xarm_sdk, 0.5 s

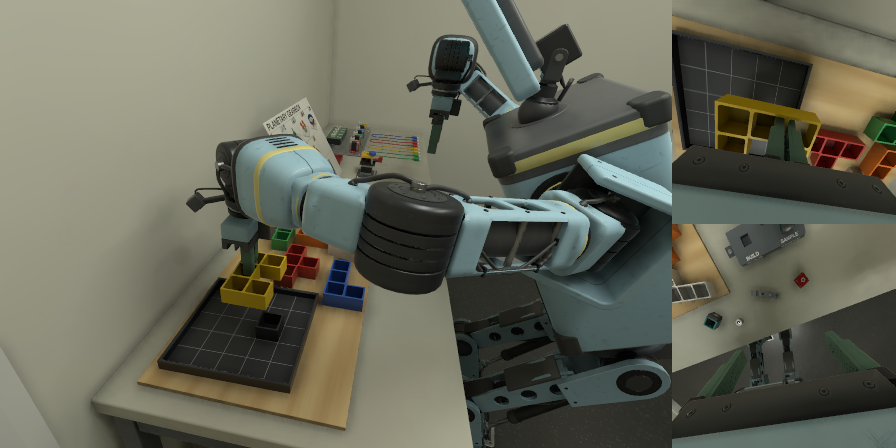R 330 -157 1039, 0 0 -100, 0 -100 0, 110. L 597 341 888, 2 0 -100, 15 -99 0, 3. Base. Camera 297 796 1290, 25 -83 -49, -94 -32 6
right.set_servo_cartesian([329.7, -157.1, 1038.9, -179.9, 0.0, 0.0])
right.set_gripper_position(850)
left.set_servo_cartesian([596.8, 340.6, 887.9, 179.7, -1.1, 8.9])
left.set_gripper_position(21)
base.move(0.0, 0.0, 0.0)

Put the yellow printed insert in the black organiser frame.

right.set_servo_cartesian([329.7, -157.2, 1038.7, -180.0, 0.0, 0.0])
left.set_servo_cartesian([564.0, 394.2, 878.7, 179.7, -1.0, 9.0])
left.set_gripper_position(0)
